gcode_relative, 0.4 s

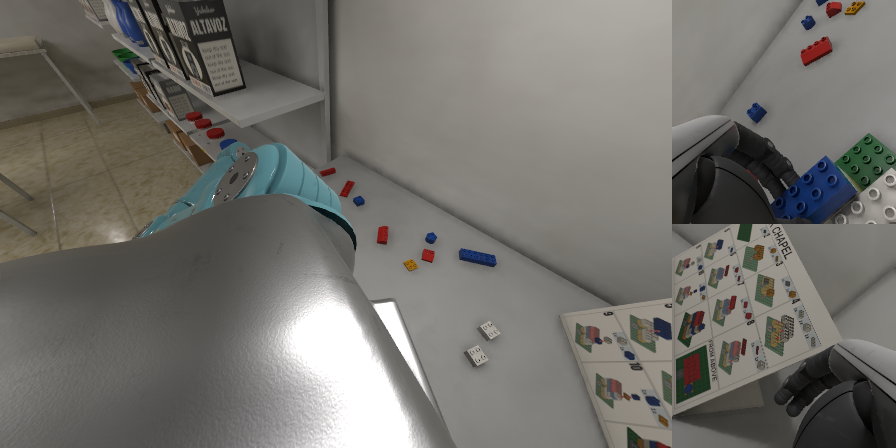R 469 -301 237, 0 0 -100, 96 29 0, 51, tips 15 14 124, 21 80 125, 4 79 125. L 50 616 70, 0 -1 -100, -99 -11 0, 25, tips 15 -27 124, 24 -67 125, 7 -67 124. Base. Head 78 49. Camera 91 76 584, 14 65 -75, 98 -21 0

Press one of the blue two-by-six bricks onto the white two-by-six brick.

T1 G91 G1 X0.0 Y0.0 Z0.0 A0.0 B0.0 C0.0 S51.1
T2 G91 G1 X0.4 Y0.0 Z2.6 A0.0 B0.0 C0.0 S30.9
T2 M100 (thumb) -4.1 37.8 14.3
T2 M100 (index) 2.6 -20.3 6.0
T2 M100 (middle) 1.0 -18.6 7.2
